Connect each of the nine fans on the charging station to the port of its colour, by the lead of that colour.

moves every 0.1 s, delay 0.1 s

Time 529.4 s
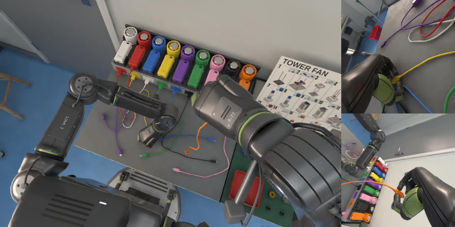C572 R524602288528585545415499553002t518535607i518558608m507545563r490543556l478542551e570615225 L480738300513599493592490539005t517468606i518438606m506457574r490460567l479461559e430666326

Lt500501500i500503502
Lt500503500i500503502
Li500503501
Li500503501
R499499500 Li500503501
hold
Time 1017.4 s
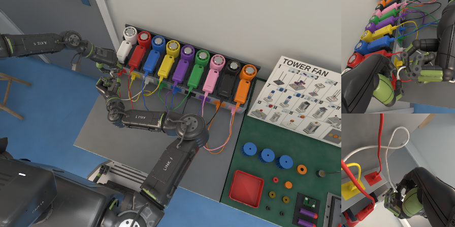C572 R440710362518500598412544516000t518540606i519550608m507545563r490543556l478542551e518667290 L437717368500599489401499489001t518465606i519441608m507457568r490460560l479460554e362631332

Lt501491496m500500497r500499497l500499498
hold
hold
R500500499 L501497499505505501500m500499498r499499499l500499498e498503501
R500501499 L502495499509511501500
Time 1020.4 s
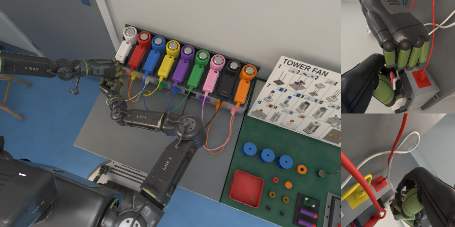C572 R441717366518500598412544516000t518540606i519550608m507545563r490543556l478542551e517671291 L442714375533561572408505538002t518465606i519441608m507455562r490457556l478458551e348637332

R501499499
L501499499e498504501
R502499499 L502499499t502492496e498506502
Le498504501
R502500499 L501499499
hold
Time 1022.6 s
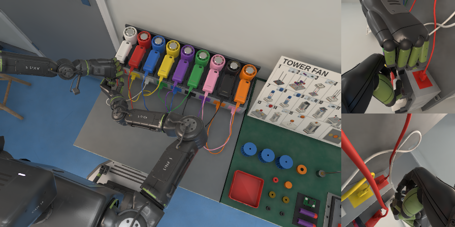C572 R442717366518500598412544516000t518540606i519550608m507545563r490543556l478542551e517671290 L443713375533562572408505538002t519465606i519442608m507455562r490457556l478458551e348638332

R500498500
L500499500
R500498500
hold
hold
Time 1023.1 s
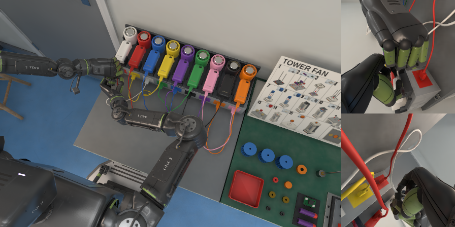C572 R442717367518500598412544516000t518540606i519550608m507545563r490543556l478542551e517671290 L443713376533562572408505538002t519465606i519442608m507455562r490457556l478458551e348638332

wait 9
R500500499
L501499500
R501499500
L500499500
hold
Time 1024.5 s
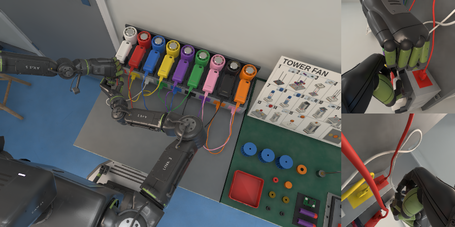C572 R442717367518500598412544516000t518540606i519550608m507545563r490543556l478542551e517671290 L443713376533562572408505538002t519465606i519442608m507455562r490457556l478458551e348639332

hold
hold
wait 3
Lt500492497i501509494
R500499499
hold
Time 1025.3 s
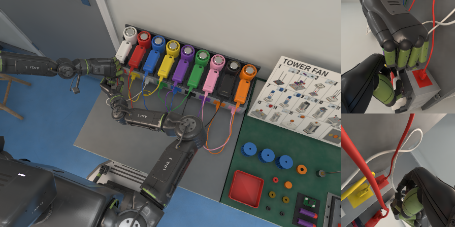C572 R442717367518500598412544516000t518540606i519550608m507545563r490543556l478542551e517671290 L443713376533562572408505538002t519465606i519442608m507455562r490457556l478458551e348639332

hold
hold
R500499498 L501499498
hold
R501500498 L501500499
R501500499
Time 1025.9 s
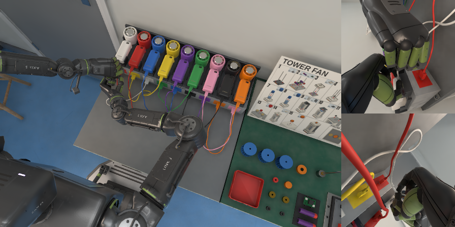C572 R442717367518500598412544516000t518540606i519550608m507545563r490543556l478542551e517671290 L443713376533562572408505538002t519466606i518442607m507455562r490457556l478458551e348639332

hold
R500498500 L501499500
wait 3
R501499499
R501499498 L501499499
L501499497501500502500
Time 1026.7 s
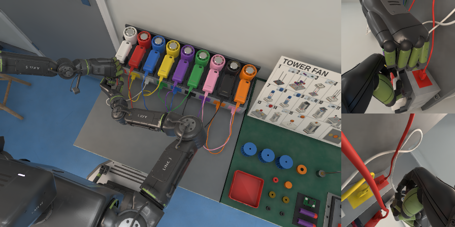C572 R442717367518500598412544516000t518540606i519550608m507545563r490543556l478542551e517671290 L443714376533562572408505538002t519466606i518442607m507455562r490457556l478458551e348639332

R500500498 L502500497502500504500
R500501497 L502500497502500505500
L501499497501500504500
L500499498501500502500
L500499499
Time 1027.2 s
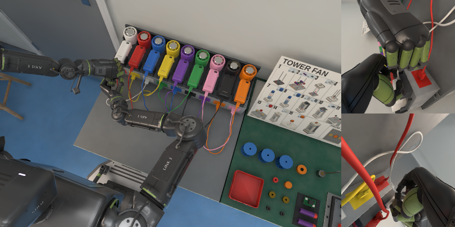C572 R442718366518500598412544516000t518540606i519550608m507545563r490543556l478542551e517672290 L443714376529562573407498538002t519466606i518442607m507455562r490457556l478458551e353633332

hold
hold
R501499500
L501498500
R500498500
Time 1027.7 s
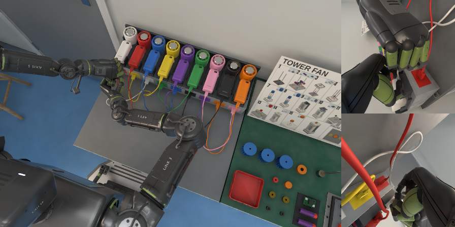C572 R442718367518500598412544516000t518540606i519550608m507545563r490543556l478542551e517672290 L443714376529562573407498538002t519466606i518442607m507455562r490457556l478458551e353633332

R500498501 L500499500
L500499500500500501500
hold
L501498499500500500500t500491496i502508496
R501499499 L501499500500500498500
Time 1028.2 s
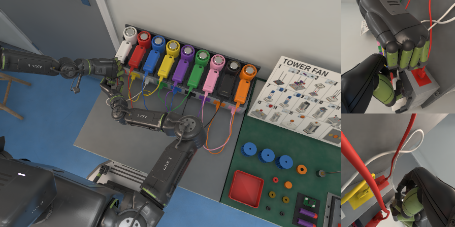C572 R441717367518500598412544516000t518540606i519550608m507545563r490543556l478542551e517672290 L443714376528562573407497538002t519466606i518442607m507455562r490457556l478458551e353633332

R501499500 L500499500500500499500
hold
L501499500
hold
hold
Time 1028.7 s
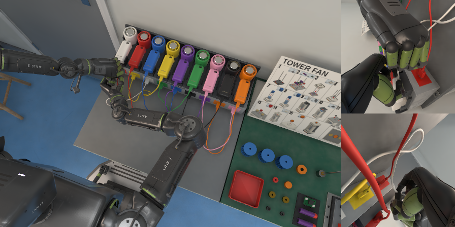C572 R442717367518500598412544516000t518540606i519550608m507545563r490543556l478542551e517672290 L443714376529562573407498538002t518466606i520442607m507455562r490457556l478458551e353634332

L501499500500500499500t501485492i502513492m500500501r500500501l500500501
L501499501499500498500t502479487i503519487
L501499502499500497500t502478486
L501499503500500497500t502477486i505520486r500500499
L501499503500500500500m500500499l501500499
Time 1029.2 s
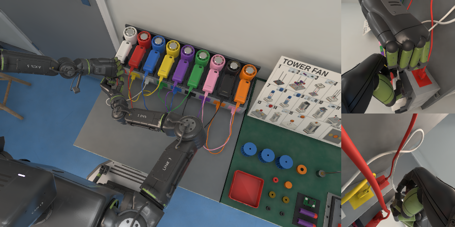C572 R442717367518500598412544516000t518540606i519550608m507545563r490543556l478542551e517672290 L443714376531562572408502538002t519465606i518442607m507455563r490457557l478458551e350637332

L501499504501500502500
L502499504500500499500
L502499505499499496500
L501499506500499499500
L502499506502500502500
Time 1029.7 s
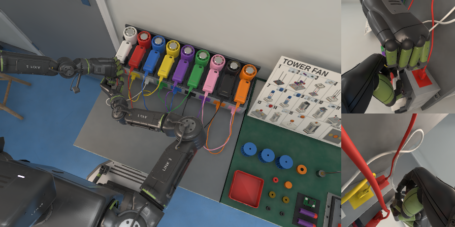C572 R441717367518500598412544516000t518540606i519550608m507545563r490543556l478542551e517672290 L443714377532562571408504538002t519465606i518442607m507455562r490457556l478458551e349639332

hold
L502499506500499499500
hold
hold
hold
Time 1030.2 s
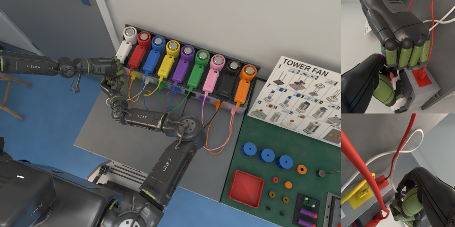C572 R441717367518500598412544516000t518540606i519550608m507545563r490543556l478542551e517672290 L443714377532562572408503538002t519465606i518442607m507455562r490457556l478458551e349639332

L502499507501499501500t502474481i506523483
Lt502473480i506524482
L503499507500500499500
L502500508500500496500
L502500508501499499500
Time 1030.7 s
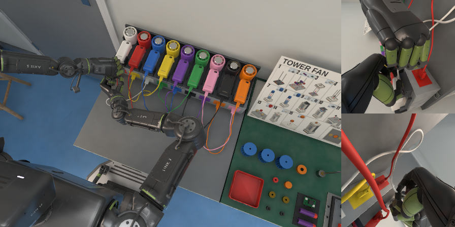C572 R441717367518500598412544516000t518540606i519550608m507545563r490543556l478542551e517672290 L443714377532562571408503539002t519465606i518442607m507455562r490457556l478458551e348640333

L503500508502499503500
L504499505500500500500
L502498503499500496500
L501498502500500499500
L501498503502500503500
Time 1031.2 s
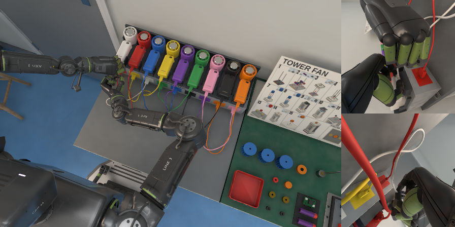C572 R442718368518500598412544516000t518540606i519550608m507545563r490543556l478542551e517672290 L444714379533562571408505538002t520465606i518441607m507455562r490457556l478458551e348641333

hold
L501498503500499499500
hold
hold
hold
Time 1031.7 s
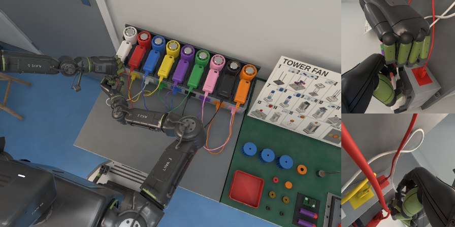C572 R442717367518500598412544516000t518540606i519550608m507545563r490543556l478542551e517672290 L444714379532562572408503538002t520465606i518441607m507455562r490457556l478458551e349640333

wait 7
R501499501 L501497502
R501499502 L501496501t500479486i505520487
R501499502 Lt500492496i502508496
L501496500t500501500i500499500
R501498500 Lt500503500i499497500
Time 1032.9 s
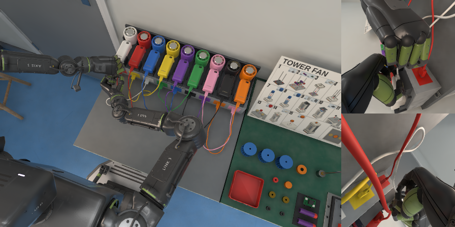C572 R442717368518500598412544516000t518540606i519550608m507545563r490543556l478542551e517672291 L444714379532562572408503538002t520465606i519442608m507455562r490457556l478458551e349640333

Lt500506500i499495500
L499499498t498513501i498486500m500501505r500502504l500501503
L497499495i499489500m500502507r500501504
L497499494500500499500t497507501i499493500m500501508r500502507l501502506
L497499494t498501499i500499500m500500506l500501503
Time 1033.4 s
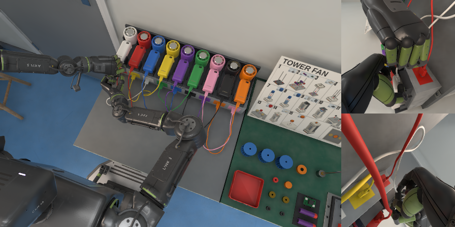C572 R442717369518500598412544516000t518540606i519550608m507545563r490543556l478542551e517672291 L443713378532562572407504538020t518478607i517428608m507456568r490458559l478459553e347640332

L497499494m500500504r500500503
L497498495500500499500m500500503r500500502l500500502
L497498495r500500502
L498499495
L499499496r500500502l500500502
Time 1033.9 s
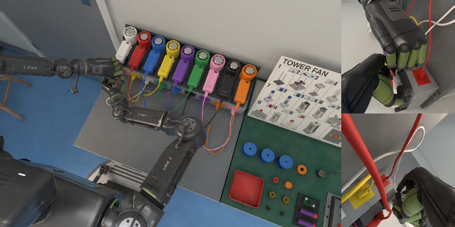C572 R442717369518500598412544516000t518540606i519550608m507545563r490543556l478542551e517672291 L441713376533561572408505538020t517478606i517428608m507456574r490459565l478461558e345640331

hold
hold
hold
L502499498t501495500i501505500
L503499496
L503499496i500505500
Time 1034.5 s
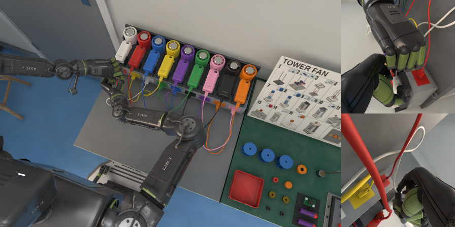C572 R442717369518500598412544516000t518540606i519550608m507545563r490543556l478542551e517672290 L441714375533561572408505538017t517475606i517431608m507456574r490459566l478461559e345639331

L503498497t500498500i500505500
Li500505500
R500499499 L502499499t500498500
Lt500497500
Lt500496500i500501500
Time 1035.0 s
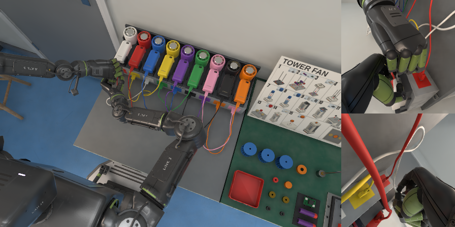C572 R442717369518500598412544516000t518540606i519550608m507545563r490543556l478542551e517672291 L442713374533561572408505538009t517471606i518437608m507456574r490459566l478461559e346639332

Lt500499499i500503499r500500499
Lt501494497i502508496m500500498r500500497l501500498
Lt500500499i500501500m499500500r500500499l501500500
Lt500498501i500503501r500500501
Lt500498502i500502502m500500501
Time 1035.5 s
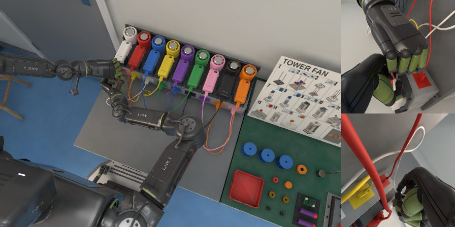C572 R442717369518500598412544516000t518540606i519550608m507545563r490543556l478542551e517672291 L442713374533561572408505538003t518467605i519442606m506456573r490459565l479461559e346639332

Li500504501
Lt500496500i500505500
Lt500501500i500502500
Lt500498498i500502498r500500499
Lt501494497i501505497m500500498r500500497l500500498
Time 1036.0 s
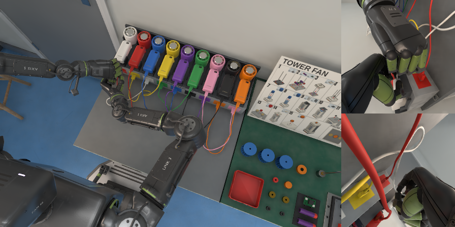C572 R442717369518500598412544516000t518540606i519550608m507545563r490543556l478542551e517672291 L442713374533561572408505538000t517466607i519445608m506457574r490459566l479461559e346639332

Lt501492497i501506497m500500497
L501499500t501492497m500500497r500500497l500500497
L502499501501500501500t501494498i501504498m500500497r500500497
L502499501502500501500t501495498m500500497l501500498
L502500502502500501500t500494497m500500497r500500497l501499498
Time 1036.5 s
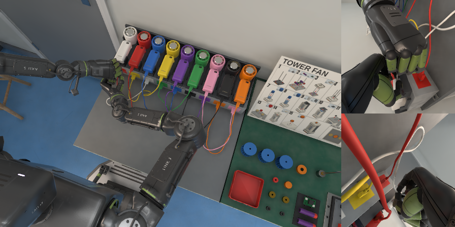C572 R442717369518500598412544516000t518540606i519550608m507545563r490543556l478542551e517672291 L442713374532561572408504538000t518466607i519445608m507456570r490460562l479460556e347638332

L502501502503500502500i501505498m500500497l500499498
L501500502503499502500t500493496m500500497r500500497l500500498
L501499502503499501500t500492496i500506498m500500497l500500498
L502500503i500506498m500500497r499499498l500499498e500505502
Lm500499498e498508502
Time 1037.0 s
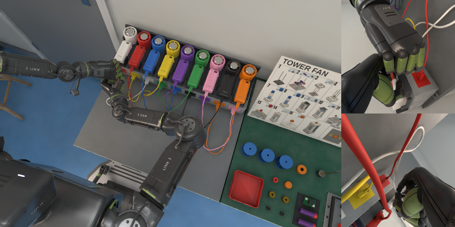C572 R442717369518500598412544516000t518540606i519550608m507545563r490543556l478542551e517672291 L442714375531559575407500538000t518466607i519446607m507456565r491460558l479460553e349637332

L501499504501500500500m500499498r500499499l500499499
hold
Lr500499499
hold
hold
L502498504500499499500t501490495i501507497r500499499
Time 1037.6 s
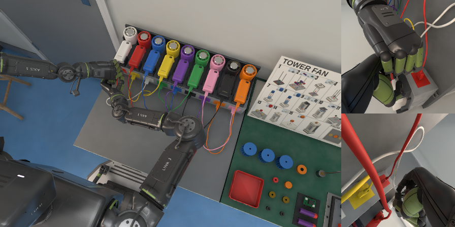C572 R442717369518500598412544516000t518540606i519550608m507545563r490543556l478542551e517672291 L442715375531558575408500538001t518466607i519446607m507455563r490458556l478458551e349638332

L502498504500499498500l500500499
L503497504501500499500
hold
L503498505500500498500
L503498506499500497500
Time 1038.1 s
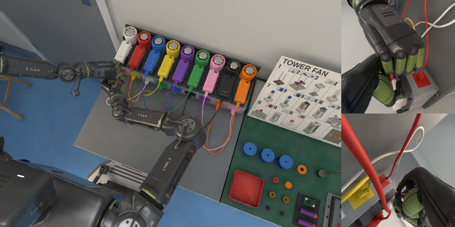C572 R442717369518500598412544516000t518540606i519550608m507545563r490543556l478542551e517672291 L443714375532558575408502538001t518466607i519446606m507455563r490457556l478458551e348640332

L502498507500499500500
L503498508502499503500
L503498509501500500500
L502498510499499496500
L502498510501499499500
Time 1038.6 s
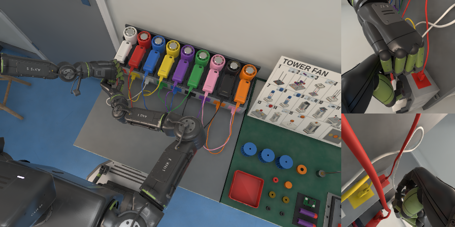C572 R442717368518500598412544516000t518540606i519550608m507545563r490543556l478542551e517672291 L443715375533559574408504538001t518467607i519446606m507455563r490457556l478458551e347641333

L503497511503499504500
L503497511502499502500
L503497511500499498500
L502498511500499497500
hold
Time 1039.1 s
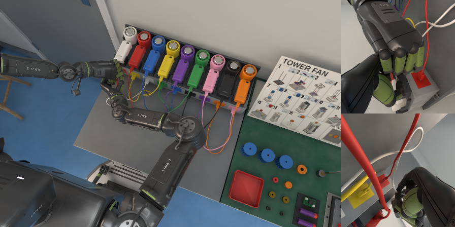C572 R442717368518500598412544516000t518540606i519550608m507545563r490543556l478542551e517672291 L443715375532559574408502538001t518467607i519446605m507455563r490457556l478458551e348640333

hold
hold
L503497511501499501500t501485492i502510496
L504497511502499502500i502511496
L504497510501498498500t501484491
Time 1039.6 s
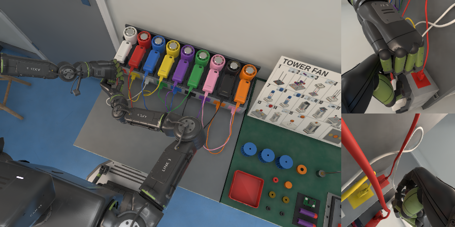C572 R442717368518500598412544516000t518540606i519550608m507545563r490543556l478542551e517672291 L443715375531559575408501538001t518467607i519446605m507455563r490457556l478458551e349639333

L504497511500498495500
L504497511500498499500
L504496511502498503500
hold
L503497511501499498500
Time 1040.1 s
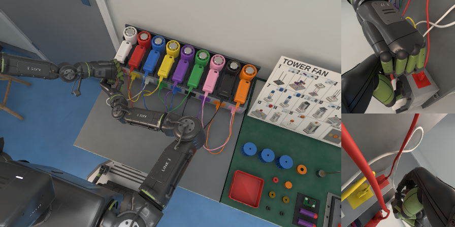C572 R442717368518500598412544516000t518540606i519550608m507545563r490543556l478542551e517672291 L443714375530559575407501536001t518467607i519446605m507455563r490457556l478458551e351637333

hold
hold
hold
hold
L504497511501499501500t502479488i503515492
L504497511502499502500t502478486i503516491
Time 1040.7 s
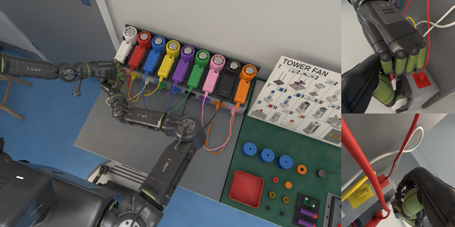C572 R442717368518500598412544516000t518540606i519550608m507545563r490543556l478542551e517672291 L443714375531559575407502536001t518467607i519446605m507455563r490457556l478458551e350638333

L504497512501499498500
L504497512499499495500e487521502
L504497513500499499500e497510502
L504497513503499503500e510493501
L505497513502499501500
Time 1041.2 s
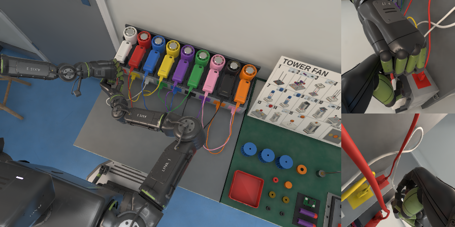C572 R441717368518500598412545516000t518540606i519550608m507545563r490543556l478542551e517672291 L443714375530559575407502536001t518466607i520446605m507455563r490457556l478458551e350639333

L504497514500499497500
hold
L503497514501499499500
L504497514502499500500
hold
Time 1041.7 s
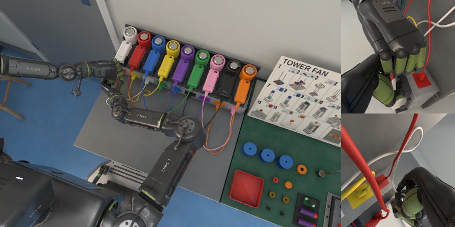C572 R442717368518500598412544516000t518540606i519550608m507545563r490543556l478542551e517672291 L443714375531559575407503536001t518466607i520446605m507455563r490457556l478458551e348640333

hold
L504497514500499498500t502476484i503518489
L505497514500499497500t503474483i504519488
L506498514502500500500i504520488
L506497514503500504500
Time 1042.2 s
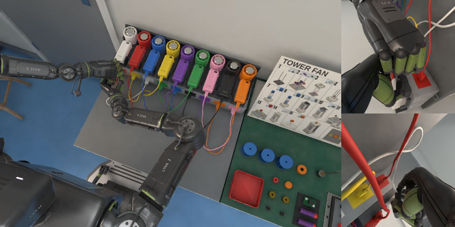C572 R441717368518500598412544516000t518540606i519550608m507545563r490543556l478542551e517672291 L443715375531559575407504536001t518466607i520446605m507455563r490457556l478458551e348641333

L506496514501499500500t503474482
L505496514500499495500
L505497515501499498500
L506497515503499504500
L506496515502499501500
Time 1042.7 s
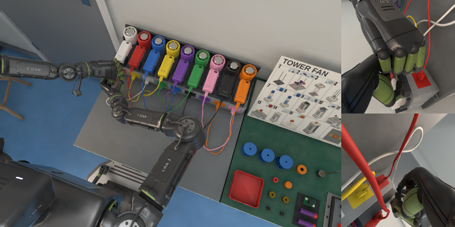C572 R441717368518500598412545516000t518540606i519550608m507545563r490543556l478542551e517672291 L443715376531559575407504536001t518467608i519447605m507455563r490457556l478458551e348641333

L505496515500499496500
L503497515500499497500t501480488
L502496515501499500500
Li504517488
Lt500484490i503515490m500499499r499499499l500499500
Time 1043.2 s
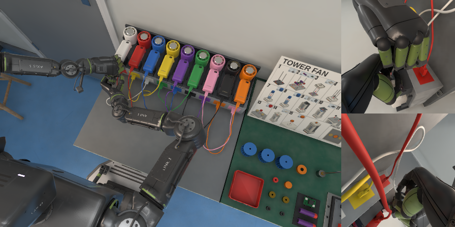C572 R442718369518501598412544516000t518540606i519550608m507545563r490543556l478542551e517672291 L445715381530558575407503536000t520459605i520450606m507455562r490457556l478458551e349642334

R500498496501500500500 L500496498t500486491i503513491
Li503512492
Lt500489494i502509495
hold
L500498498t499493496i501505497m500501503r500501502l501501502
Lt498500498i500497499m500504505r500502506l502503504
